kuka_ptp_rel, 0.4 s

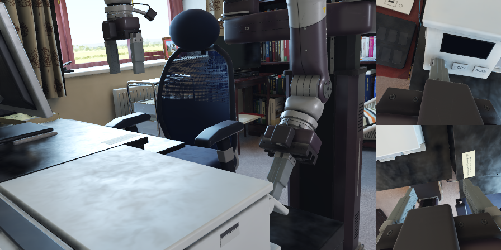R joints 7 32 23 89 0 36 -7, 482 -239 974, 0 0 -100, 0 -100 0, 94. L joints -1 61 47 77 0 -48 0, 495 185 751, 66 0 -75, 0 -100 0, 0. Torso joints 775. Camera 989 486 1020, -68 -70 -23, -70 71 -8

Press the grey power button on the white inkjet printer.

R: PTP_REL {A1 -0.05, A2 0.32, A3 -0.12, A4 -0.35, A5 -0.03, A6 0.23, A7 0.08}
L: PTP_REL {A1 0.12, A2 1.51, A3 -0.86, A4 -1.71, A5 -0.12, A6 1.14, A7 -0.01}
